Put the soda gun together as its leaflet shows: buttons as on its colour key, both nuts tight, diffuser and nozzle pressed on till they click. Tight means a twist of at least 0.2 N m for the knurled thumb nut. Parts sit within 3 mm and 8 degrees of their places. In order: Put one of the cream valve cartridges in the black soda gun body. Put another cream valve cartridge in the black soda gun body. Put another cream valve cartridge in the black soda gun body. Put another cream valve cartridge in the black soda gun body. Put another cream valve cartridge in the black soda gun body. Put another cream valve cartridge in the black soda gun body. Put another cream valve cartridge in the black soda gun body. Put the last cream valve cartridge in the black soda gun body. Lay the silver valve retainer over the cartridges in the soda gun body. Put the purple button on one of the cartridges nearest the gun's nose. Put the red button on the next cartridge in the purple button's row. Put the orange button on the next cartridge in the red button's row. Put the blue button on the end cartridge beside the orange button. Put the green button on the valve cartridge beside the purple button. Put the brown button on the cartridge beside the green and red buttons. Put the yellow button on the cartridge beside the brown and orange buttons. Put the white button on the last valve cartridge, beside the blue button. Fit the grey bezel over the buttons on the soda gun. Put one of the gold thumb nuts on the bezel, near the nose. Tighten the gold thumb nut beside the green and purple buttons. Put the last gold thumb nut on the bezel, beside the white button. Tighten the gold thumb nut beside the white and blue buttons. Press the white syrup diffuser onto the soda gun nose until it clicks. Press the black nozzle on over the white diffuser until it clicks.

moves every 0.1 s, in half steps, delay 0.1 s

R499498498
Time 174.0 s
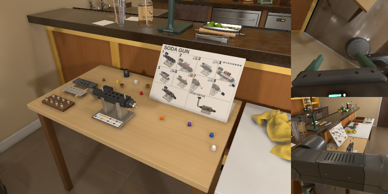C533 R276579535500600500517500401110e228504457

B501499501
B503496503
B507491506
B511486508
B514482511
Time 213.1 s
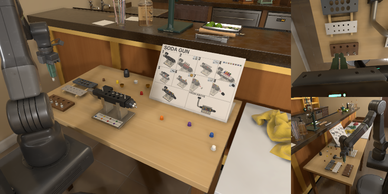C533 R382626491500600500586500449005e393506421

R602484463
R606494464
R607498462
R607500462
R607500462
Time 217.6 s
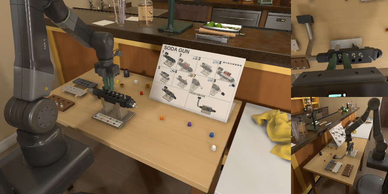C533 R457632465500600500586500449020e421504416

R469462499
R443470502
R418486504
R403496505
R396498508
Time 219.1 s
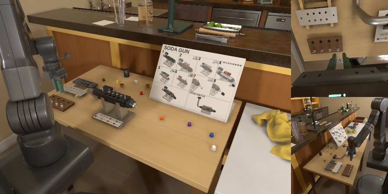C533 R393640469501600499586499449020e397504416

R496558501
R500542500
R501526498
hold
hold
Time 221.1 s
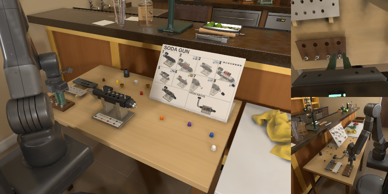C533 R392656470500600500586500449020e389512433

R502500499502500501481
hold
hold
R501498498
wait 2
R501490498
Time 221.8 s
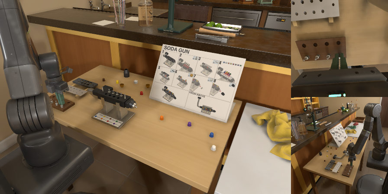C533 R392656470500600500586500449005e389512433

R501474498
R502454499
R505438497
R514422496
R523410494
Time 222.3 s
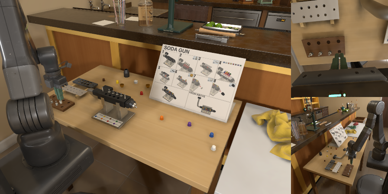C533 R393647469500600501586500449005e393507424

R536408490
R554416484
R572434481
R587456479
R596474477
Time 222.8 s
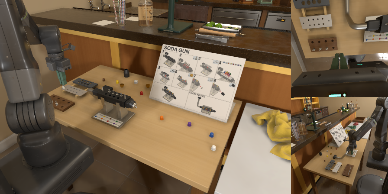C533 R405624466499600501586501449005e404500401

R599490474
R601498473
R603500475
R603502475
R601502475
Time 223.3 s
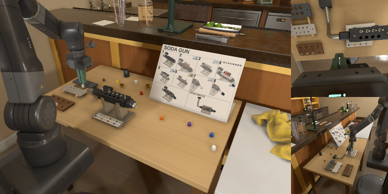C533 R431620460499600501586501449005e410499395

R601502473
R603502473
R599504474
R592506476
R574516482
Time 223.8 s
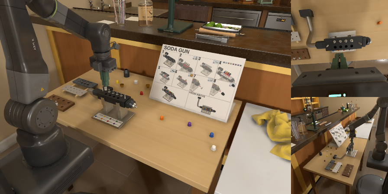C533 R458621452499600501586501449005e416500399

R545528490
R520534495
R507530498
R502520499
hold
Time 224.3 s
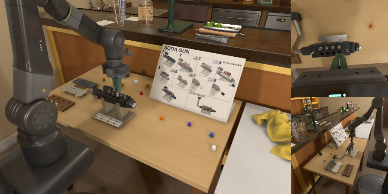C533 R470627450500600500586500449005e423502406

R499502498
hold
hold
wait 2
R498500501
hold
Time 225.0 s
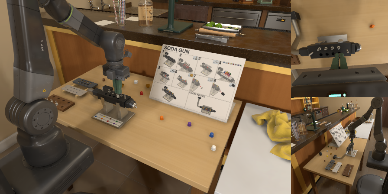C533 R470628450500600500586500449005e423502407

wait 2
R500500500
R500502500
R500506500
R500508500
R498510499
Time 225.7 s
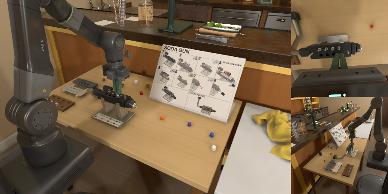C533 R470629450500600500586500449005e424502408

R498514499
R498516499
R500514500
R501508498
hold
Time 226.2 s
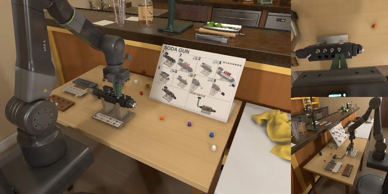C533 R470633450500600500586500449005e425503410

R498500499
hold
R498500499500500500515
hold
hold
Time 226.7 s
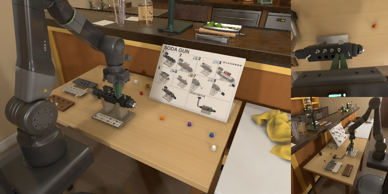C533 R470633450500600500586500449005e426503411

hold
R501496498
R501482498
R496468501
R480462505
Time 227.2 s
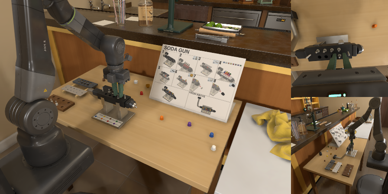C533 R470632450500600500586500449020e425503409

R457464511
R430478519
R410492524
R401500528
R398500529
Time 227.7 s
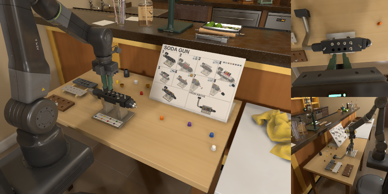C533 R455625454500600500586500449020e416500402

R398500529
R398500529
R399500527499500502500
R399500527
R398500529
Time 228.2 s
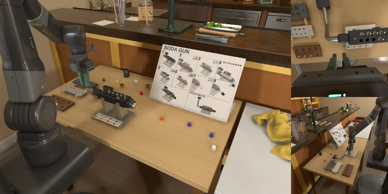C533 R428625462501600500586499449020e409500400

R396500529
R398502529
R400508530
R404526529
R414548523
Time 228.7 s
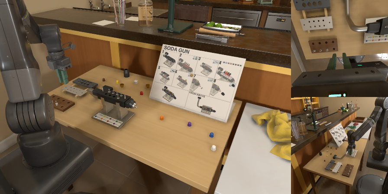C533 R400625470501600500586499449020e402501406

R434570519
R457586513
R477582506
R491570502
R498550499
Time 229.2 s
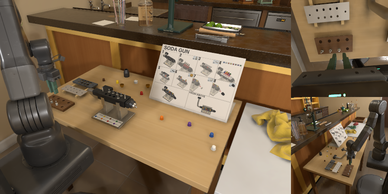C533 R384644475501600499586499449020e390508424

R502534499
R502518499
hold
hold
hold
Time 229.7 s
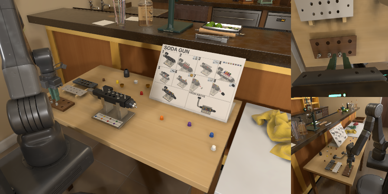C533 R384653475500600500586500449020e386512431

hold
hold
R503498497
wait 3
R502506499
R502514499
R501516498
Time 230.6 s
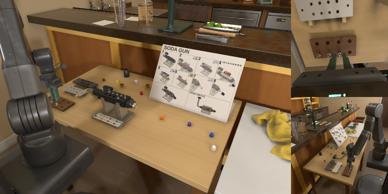C533 R384653475500600500586500449020e386512432

R501514498
hold
hold
hold
R501500498500502500481
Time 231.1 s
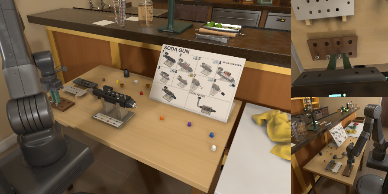C533 R384656475500600500586500449020e385514434

hold
hold
hold
hold
hold
R502490501
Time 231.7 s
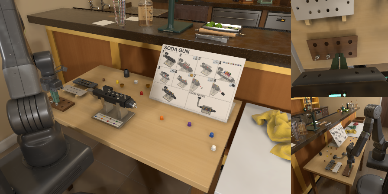C533 R384656475500600500586500449005e385514434

R502472501
R503452497
R505434495
R514418496
R525406493
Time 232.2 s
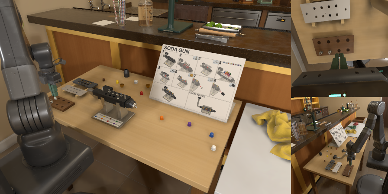C533 R385644474500600500586500449005e389509426

R541408489
R559418484
R574436480
R590458476
R599478472
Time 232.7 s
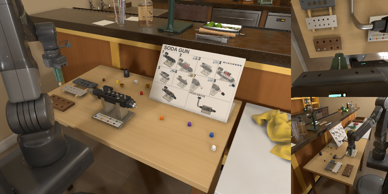C533 R399622470499600500586501449005e402501405

R604492471
R603498473
R603502473
R604502471
R604500471
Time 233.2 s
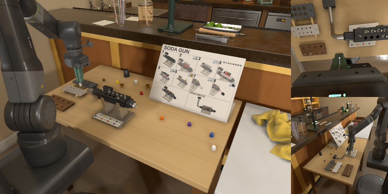C533 R427621463499600500586501449005e409499397

R604500471
R605502474
R603504475
R596506476
R577516478
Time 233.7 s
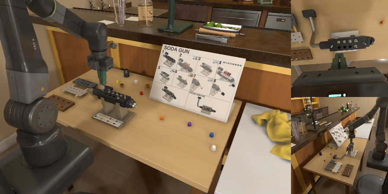C533 R455621455499600500586501449005e415500399

R548528487
R523534494
R509530498
R502520499
hold
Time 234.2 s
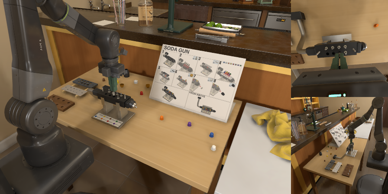C533 R464628453500600500586500449005e421501406

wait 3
R498500499
hold
R498500499
hold
hold
R501502498
R501504498
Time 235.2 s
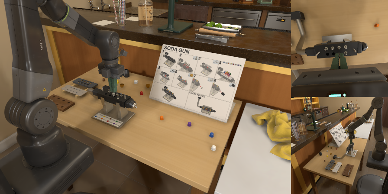C533 R464628453500600500586500449005e421502407

R501506498
R498508499
R498510499
R500512500
R501516498
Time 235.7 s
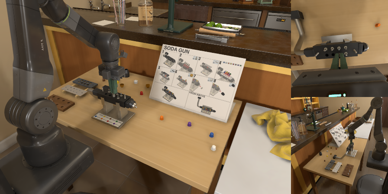C533 R464630453500600500586500449005e422502409

R499516498
R498508499
hold
R500500500
hold
R500500500500500500515
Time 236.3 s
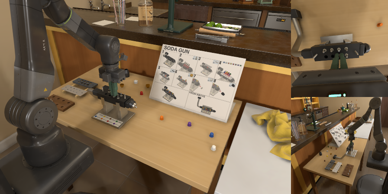C533 R464633453500600500586500449005e423503411

hold
hold
hold
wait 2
R499496498
R499482498
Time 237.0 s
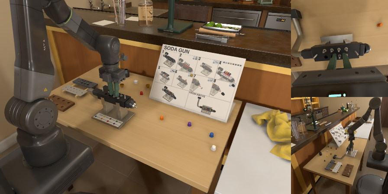C533 R464633453500600500586500449020e424503411

R496466499
R477462506
R455466512
R427480521
R407492527
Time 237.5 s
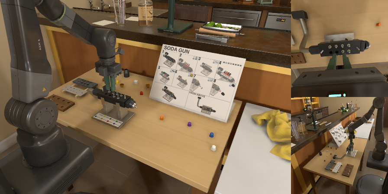C533 R459626454500600500586500448020e418501405

R398498529
R396500530
R396500530
R396500530
R396500530
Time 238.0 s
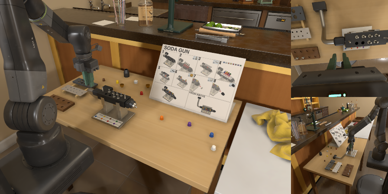C533 R432625462501600499586499449020e410500402

R395500532
R395500532
R396500530
R396502530
R398506531
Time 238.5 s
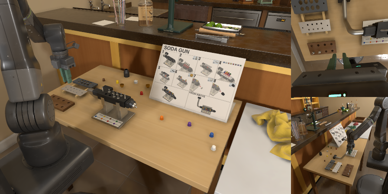C533 R404625471501600499586499449020e403501406

R402522530
R409542528
R429568521
R452586513
R475586507
